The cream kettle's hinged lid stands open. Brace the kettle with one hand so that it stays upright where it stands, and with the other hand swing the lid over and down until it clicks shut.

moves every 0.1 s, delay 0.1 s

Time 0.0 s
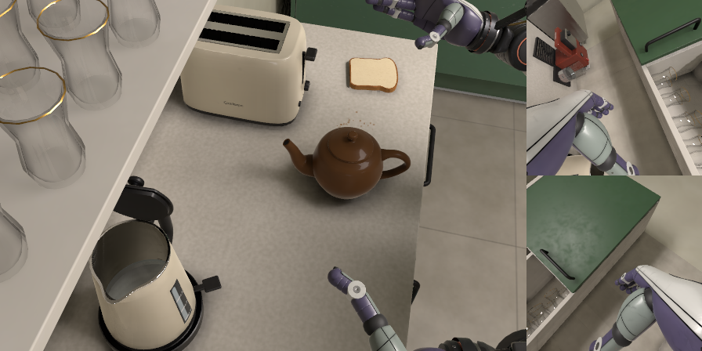C553 R552629423417483448452477585093t515490622i521603619m504605623r487605619l472601598e671683405 L510624300424482562565472571093t515510622i521397619m504395623r487394619l472399598e615669244

hold
Lm500501500
Li498500500m500515501r500508502l500502501
Li496500500m500539494r500536501l501519507
Li495500500m501557477r501558485l504543503
Lm502550466r503560464l509560482
Lm502529471r504537462l509547467
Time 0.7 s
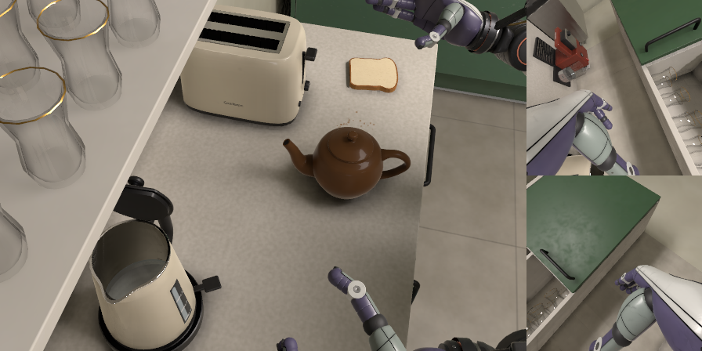C553 R552629423417483448452477585093t515490622i521603619m504605623r487605619l472601598e671683405 L510624300424482562565472571074t515510622i517397619m505445610r487443614l474430605e615669244

Lr503515473l507525471
Lm501503494l502505487
Lr500501494l502502494
R495504499500500499500t500504500i500497501m500496500r500496500l500498501 L498501504498501500500t500496500i499503501r500501497e497502504
R487511496501500498500t500507500i500494502m500493500r500493500l500495503 L494503510494501499500t500492500i499506502e491505509
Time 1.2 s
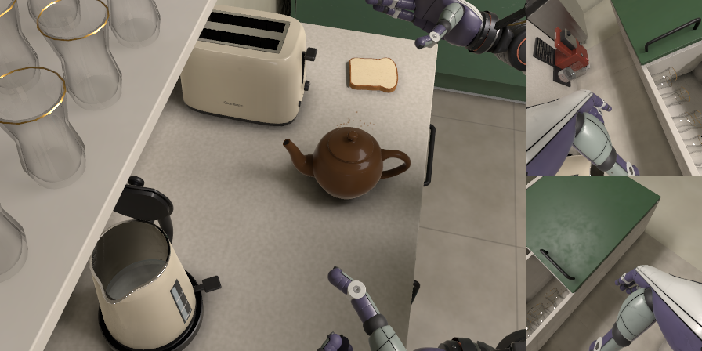C553 R551630423416483448452477585093t515490622i521603619m504605623r487605619l472601598e671683405 L510624300424483563565472571065t515510622i516397619m507464587r491468579l481467572e615669244

R476518493501499497500t500510500i500491503m500490500r500490500l500493504 L488505516489502498500t500490500i500509503e482502508
R467525490501498495500t500510500i500490503m500489500r500490500l500493503 L484506522485503498500t500489500i500510503e474495503
R462530487502498494500t500506501i500497501m500498500r500495500 L482508525484504497500t500489500i500510502e469491500
R462530486503499494500t501524499i499489502m500493500r500496500l501496501 L483508525483504497500t500489500i500510502e469489500
R462530486502499493500t500501500i500498501m500498500r500499500l500501500 L484508524483503497500t500490500i500511501e469489501
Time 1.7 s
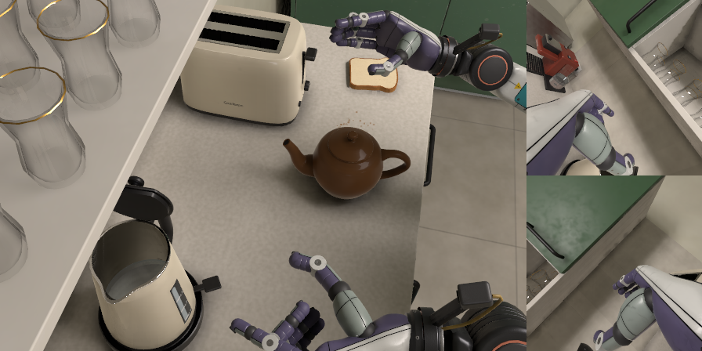C553 R535643417417491445448479583075t515503623i521593622m504594623r488593620l472592603e661685404 L502629311427502568568488573042t515494622i515411622m507464587r491469578l482468571e604668247

R462529486502498493500t500502500i500496501r500498500 L485507524482503497500t500493500i500506501
R462529486502498493500t500491500i500502500m500499500l500497501 L484507524482504497500t500495500i500504500
R462529487503498493500t500496499l500498501 L484507524483504497500t500496500i500504500
R462529486503498493500i500502500 L484508524483504497500t501495499i501513499m500501498r500500498l501500499
R462529486502498492500 L484507524483504497500t500505500i499500500m500500499r500500499l501500500
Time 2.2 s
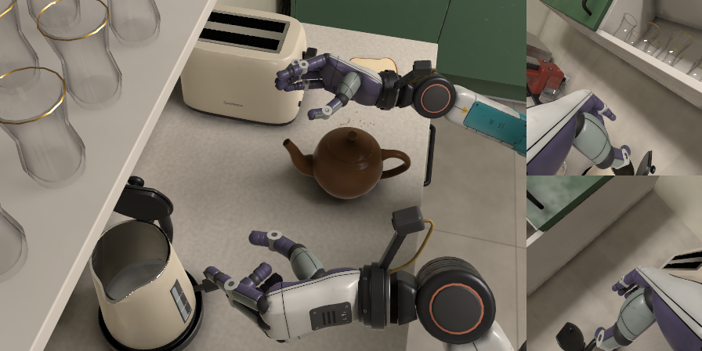C553 R513660409419504442442482580068t515506622i521589623m504590623r488591620l472591604e645686402 L493634325432529568572508569026t515484622i516421623m507464587r491469578l482468571e587663251

R461529486502498492500 L485507524483504497500t499503500i499498500
R461529486502498492500m500501500 L485507524483505497500t499500500i499497500e474488514
R462529486502498491500 L484507525483505497500t500497500i500499500m500500501e474487515
R462528486502498491500 L485506525483504497500e475488519
R461528486503498491500 L485506524483504497500e477488521
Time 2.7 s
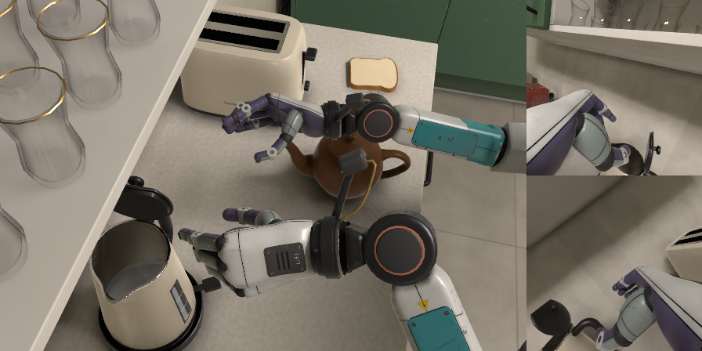C553 R494675402422517439437488577069t515505622i521590623m504590623r488591620l472591603e626682400 L485639337439551560578524558026t515484622i515423623m507464586r492469578l482468570e572657259

R462529486503499490500 L485506524483504497500e478488522
R464527485502499490500 L486506523484504497500e480488521
R467525486502499491500e463479499 L488506521486504497500e482489520
R474519489502499492500e469480502 L490504518488503498500
R482514492501499494500e476483501 L493503513491502499500
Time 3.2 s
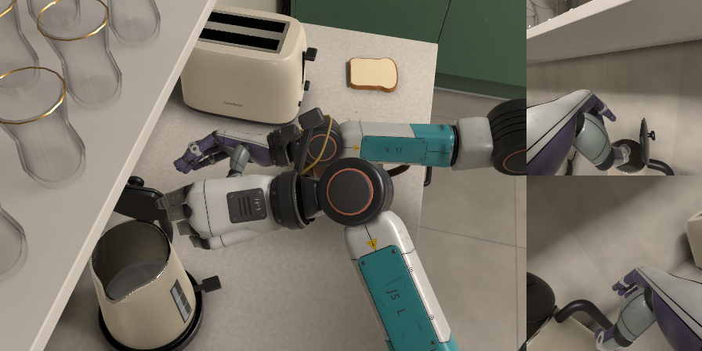C553 R471693394429533438433497574070t515505622i521590623m504590623r488591620l472591603e604672399 L477644351447572544583536542026t515483622i515422623m507464587r492469578l482468570e561650271

R489508494501500496500e485488500 L497501507495501499500
Re494495499 L499500502
hold
L501499500
hold
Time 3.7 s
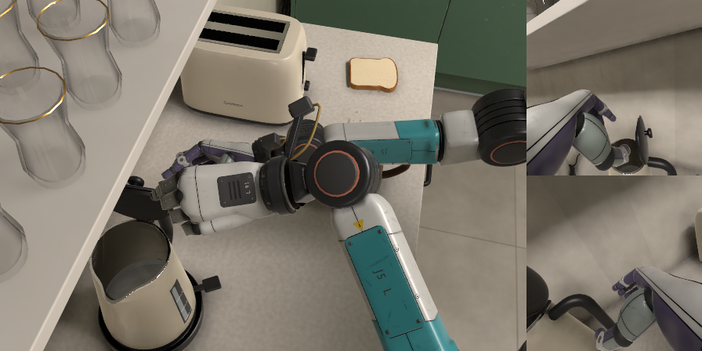C553 R467696392431537438433499574070t515505622i521590623m504590623r488591620l472591603e597667400 L475644353448576540584538538026t515483622i515422623m507464587r492469578l482468570e558648276

hold
R495500495501500498500t500501500i500498500m500498500r500499500l500498501 L498501503497501500500
R489501489502501496500t500504500i500495500m500495500r500495500l501495502 L495502507495502499500
R484502486502501496500t500508500i500492500m500491500r500492500l501493502e480483489 L492504511492503498500t500495499i500505500m500500498r500500499l501500499
R483505485502500497500t500510500i500490500m500490500r500490500l500491502e477479494 L490506513489504498500t500501500i500499500m499500500r499500500l500499500
R486505488t500509500i500489500m500489500r500490500l500490502e479478495 L490505515488504498500t500501500i500501500
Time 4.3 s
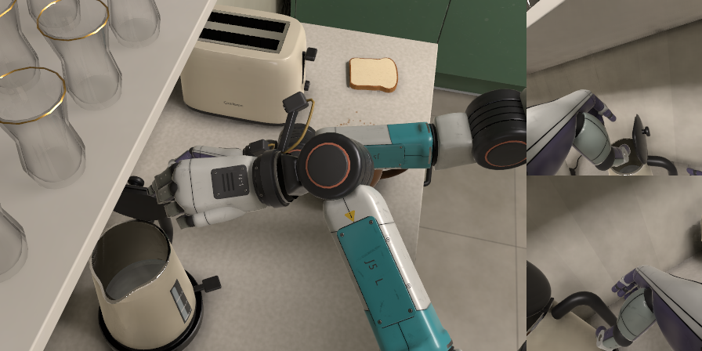C553 R463697388433542439433501574061t515509622i521585623m504585623r488586620l472587605e592663396 L473646356450579535586539533024t515482622i515423623m507464587r492469578l482468570e556646279

R491505489t500506500i500489500m500489500r500489500e481479495 L491504515488504498500t500495499i500507499m500500499r500500499
R494504493t500505500i500489500m500489500r500489500l500494501e484481496 L490504514488504498500t500501500i500501500m501500500r501500500l501500501
R495503495500500499500t500505500i500489500m500489500r500489500l500493501e487484497 L489506513489504498500t500501500i500501500
R497501498t500506500i500491500m500494500r500494500l500491501e492490498 L489506513489504498500t500501500i500497500m500500501
Rt500507500i500496500m500494500r500494500l500492500e497496499 L490505514488504499500t500499500r499500500
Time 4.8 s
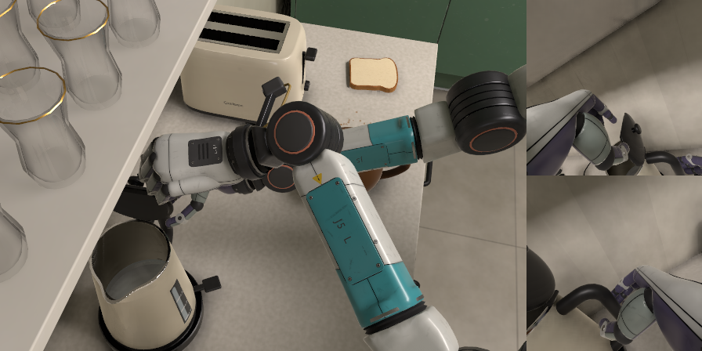C553 R458700383433543439433501574032t515520622i521568623m504568623r488569620l472574607e582652394 L467650364456587520589542516022t515482622i515426623m507464586r492469578l482468571e551640288

R501500500t500509500i500497500m500500499r500495500l500496500 L490504514488504499500
Ri500499500m500498499 L491505513489504498500
R501500500t500502499i500497499m500497499r500497499l500496500 L492505511490503498500
Rt500505498i500494499m500496499r500496499l500493500 L493503508491503499500
Rt501510495i500492498m500495498 L495502505494502500500
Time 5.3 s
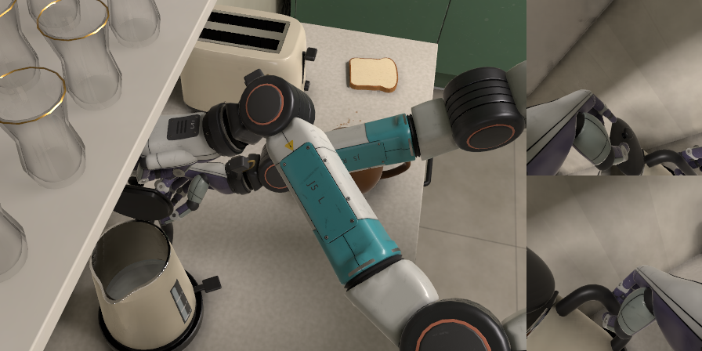C553 R457700383433543439433501574019t516529622i521563623m504565623r487564620l472566608e582651393 L461653370460591503591540501022t515481622i515425623m506464587r491469578l482468571e547634300

Rt501510496i500494499m500496499 L497501504496501500500
Rt501512496i500493498m500494499l501497500 L498500501498501500500
R500499499r500497499 L500499500
Ri499493498l500498500
R501499499 L501499500
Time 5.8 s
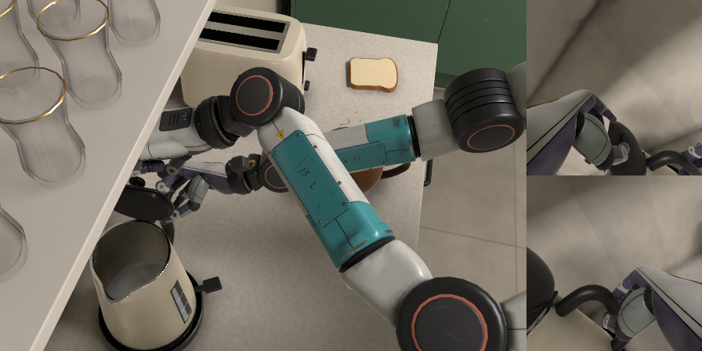C553 R457700383433544440433501574016t516530621i521560622m504563623r487563620l473559608e581651393 L459654372460592497592540495022t515481622i515425623m506464587r491469578l482468571e547632303

hold
hold
hold
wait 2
L502499499
hold
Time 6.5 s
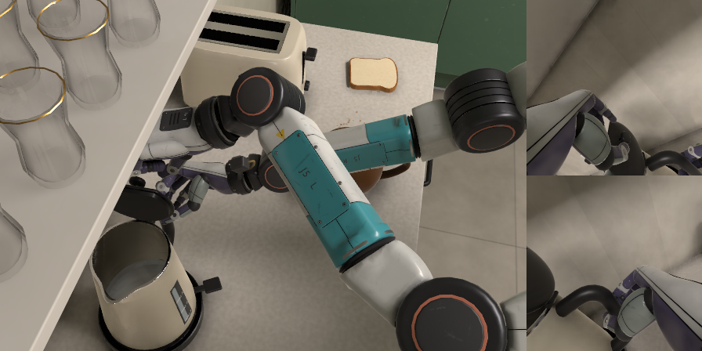C553 R457700383433544440433501574016t515530621i521560622m504562623r487563620l472558608e582651393 L459654372460592497592540495022t515481622i515425623m506464587r491469578l482468571e547632303

hold
L500499500
Rm500494498l500499500
L500502499499500500500t500497500i500502500
L498507497498500500500t500494500i500505500
L496512496t500491500i500508500
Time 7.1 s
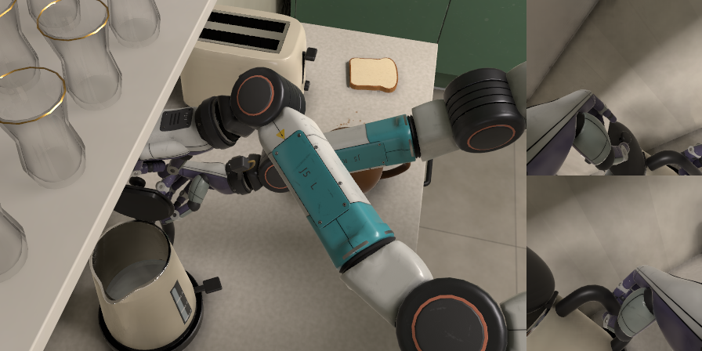C553 R457700383433544440433501574016t515530621i521559622m503562623r487563620l472557608e582651393 L459654372460592497592540495021t515480622i515425623m506464587r491469578l482468571e547632303

L495513496499501500500t500490500i500510499
L496512498t500499500i500503500
L497509499t500497499i500503500m500500498r500501498l501500499
L498506499t500501500i500496500m499500500r500500499l501500500
L499504499t500497500i500497500m500500501
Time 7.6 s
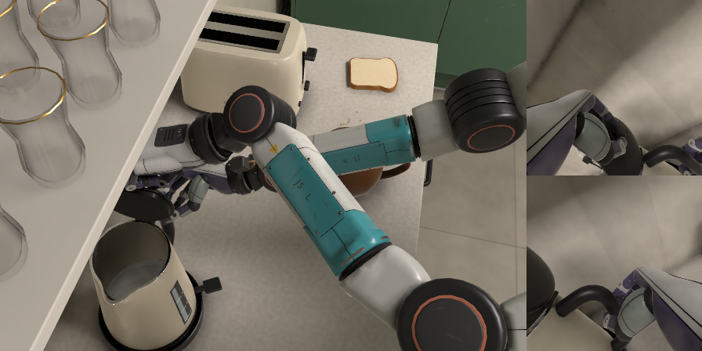C553 R457700383433544440433501574016t515530621i521559622m503562623r487563620l472557607e582651393 L457661370460592495592540494008t515472621i515433623m506464587r491469578l482468571e548634304

Lm500500501
L500499500t500497500i500497500
Li500502500m500500499
Lt501492498i501508499m500501496r500501496l501500497
Rt500512497i500494499m501493497 Lt501487495i501514497m500502496l502501496
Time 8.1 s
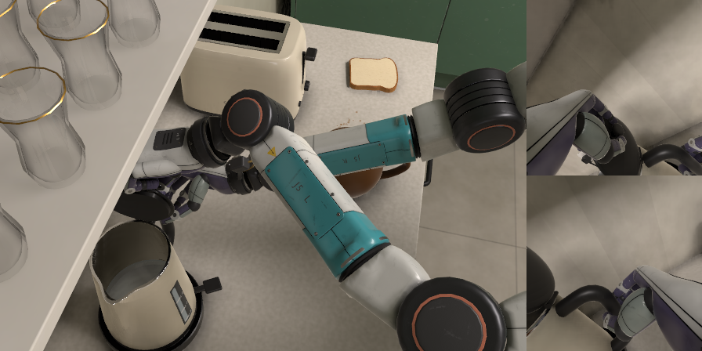C553 R457700383433544440433501574016t515530621i521559622m503562623r487562620l472557607e582651393 L456662370460592495592540494008t515469622i515430623m506464587r491469578l482468570e548634304

Lt501487495m500502496r500501496
Lt501486495i501511498m500502496r500501496l502500496
L500499498501499500500t501489497i502508499m500502496r500501496l501501496
L499498494503499499500t500494499i501503500m500501496r500501496l501501496
L498499488505498499500m500501496r500501496l501500496
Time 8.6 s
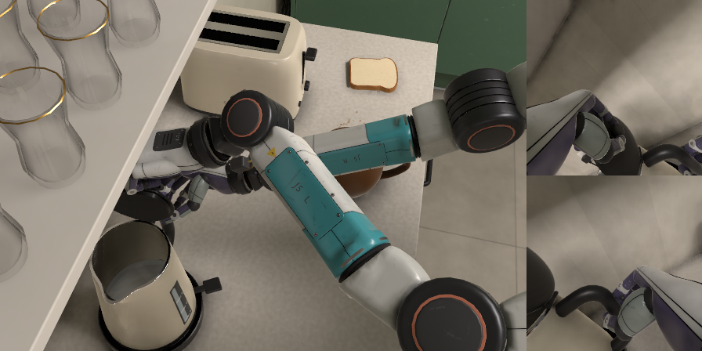C553 R457700383433544439433501574016t515530621i521559622m504562623r487562619l472557607e582651393 L456662370460592496592540495002t515468621i515435622m506466581r491470573l483469564e548634304

L496500482508496499500t500492497i500504499m500501496r500501496l501500497
L496503478509495497500t500491497i501506499m500501496r500501496l501500497
L495506476510495496500t500489496i501508498m500501496r500500496
Rt501511497i500495499 L495510476511495496500t500489496i501510498m500501496r500500496l500499498
Rt501509497i500497499m500495498r501499500 L495513478511494495500t500493498i500504499m500500496r500500496e503504484
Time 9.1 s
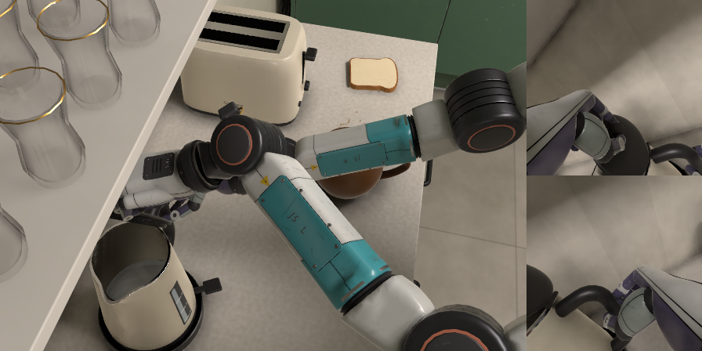C553 R457700383433544439433501574016t515529621i521559622m504562623r487562619l472557607e582651393 L454663361464593507593535507001t515467621i516435622m507468575r492471568l483470559e549637296

Rt500507498i500498499 L496517480510494494500t499496499i500502500
L496520482509494494500t499495498i501504499
L496521485508495494500t499494498i502508498
Ri500497499 L497519490507496494500t499493498i502511498
Rt501508498 L498516494505497495500t499492498i502512498m500500499r500500498
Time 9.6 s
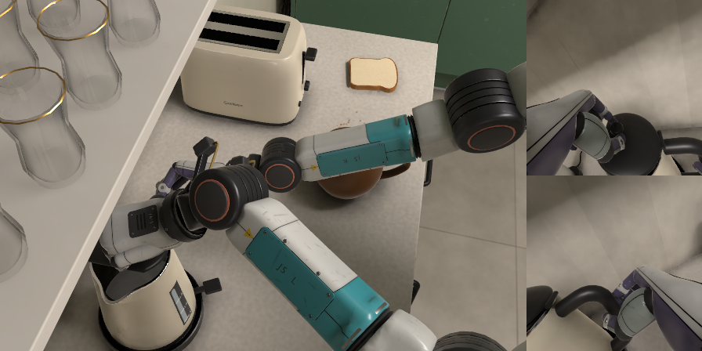C553 R457700383433544439433501574016t515529622i521559622m504562623r488562620l472557607e582651393 L452672351473594521595522523001t516466620i516433622m507468571r492471565l483469557e550640291

L499512497503497497500t499490497i502513497
Rt501509498i500496499m500494498l500499500 L500506499502498499500
Li502514497
R500500500t501511497i499495499m501493498r500498499 Li501514497
Rt501512496i499494498m501492497 L500506498
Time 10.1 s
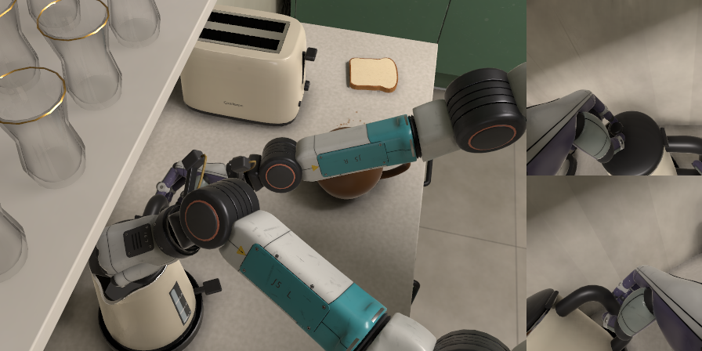C553 R458700383433543439433501574016t515530622i521560622m503562623r488563620l472556607e582651393 L452676349477594527595515528000t516465620i516433623m507468570r492472564l483469557e551641291

Rt501513496i499493498r500497499 L500506499
Rr500498500
R500499501t500507498i500497499m500496498r500499500 Lt500496499i501507499r500500499
Rt500499500i500501500m500501500r501500500 L500505499t501500500i501500500r500500501l500500501
R500499502r500501500l500501500 L500504499t500501500i500499500r499500500l500500499
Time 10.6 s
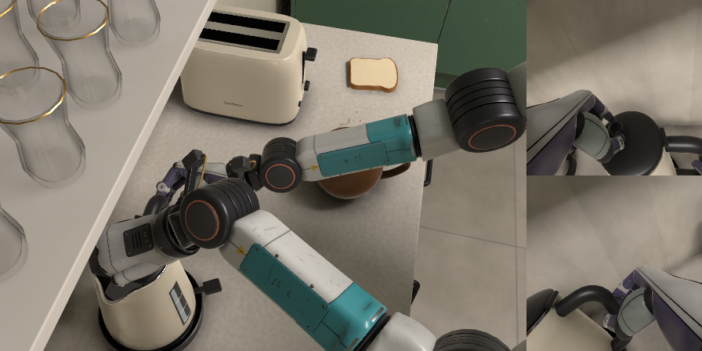C553 R458700383433544439433501574016t515529622i521559622m504562623r488563620l472556607e582651393 L452676349477594527595515528000t516465620i515433623m507468570r492472564l483469557e551641291

R500499502i500501500m500501500 L501504498r500500499l501500500
Rt501500500i500501500m500501500r500502500l500502500 L501503498t500502501i500499500r500500499l501500500
R501499501t500500499i500502500m500502500l500502500 L500502498
R501499502t500496499i500505500m500505500r500505500l501504500 L500501499t499508501i500495500m500500501r500500501l500500501
R502499503t500493499i500510501m500510500r500509500l501508500 L500499499t498518502i499491500m500500503r500499505l499499505
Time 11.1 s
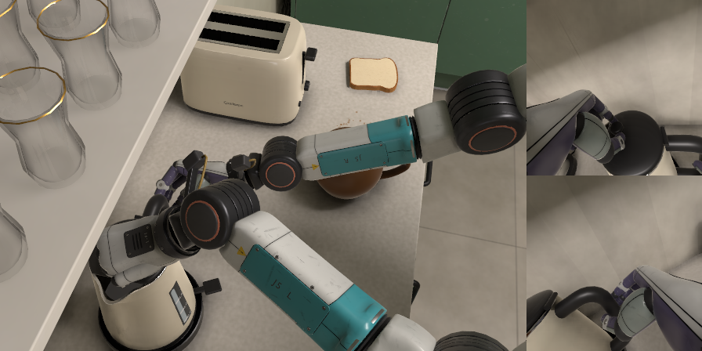C553 R458700383433543439433501574021t515526622i521561622m504564623r488564620l472557608e583652393 L452677349477594526595515528001t517465619i516431623m507468570r492472565l483469556e551641291

R504497507499499501500t500489500i500513501m500512500r500511500l501514500 L501494498t497522502i499491500m500498511r500499506l500500505
R509493513t500489500i500514501m500512500r500512500l499515500e516518518 L504486496t497522502m500499508l500500507
R516489518499498501500t500490500i500513500m500511499r500511500l499519498e525525524 L506476495500500501500t499510501i500499500m500498507r499498508l500499507
R524486522498498502500i500510500m500508500r500509500l500514498e531527527 L508468493501500502500t500499500
R527484524499498502500m500505500l500510498e533525528 L510464491501500503500t501494500m500499503r500499503
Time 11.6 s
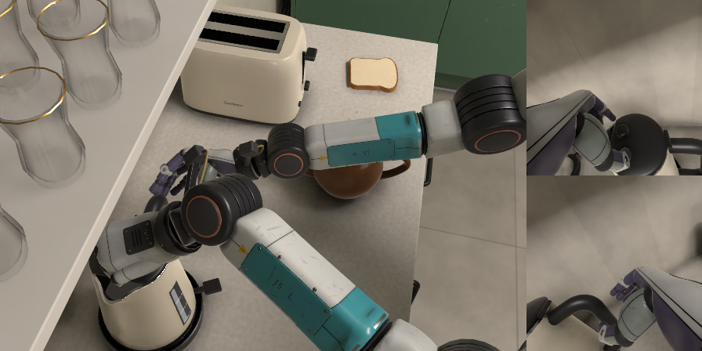C553 R462697389434542438432501573052t515513622i521579623m504580623r488580620l472577607e590660400 L453671348477594526595516528030t514489622i515421623m507467579r492470572l482469564e551640288

R528483524500498501500e532520528 L512463491501501503500m500499503r500499502l500500505
R526484520500498501500e528515524 L511469492501501503500m500499503l500500504
R520486515500498501500e521509517 L508476494m500499503
R512492509e512505511 L505486496501500501500m500499503
R505497504e505501505 L502493498m499499503
